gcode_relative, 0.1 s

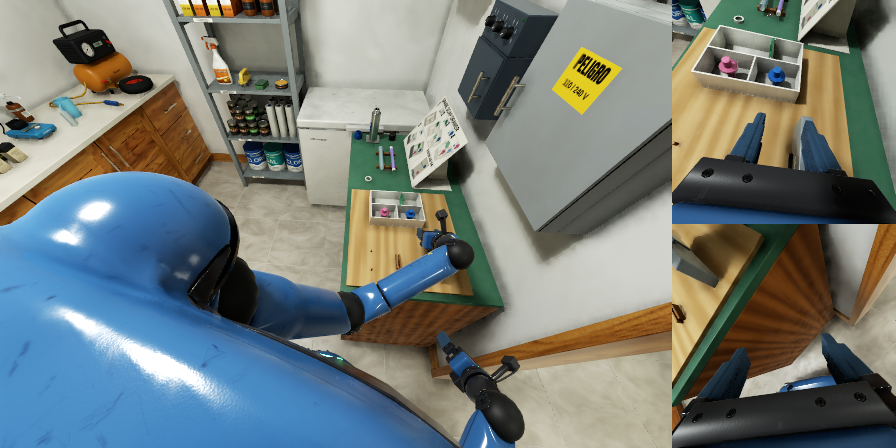R 375 -181 36, 58 21 -79, -12 -93 -34, 94. L 650 36 128, 66 38 -65, 50 -87 0, 48. Base. Camera 92 42 771, 50 35 -79, 57 -82 0

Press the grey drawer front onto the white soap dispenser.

T2 G91 G1 X-5.6 Y-16.6 Z0.1
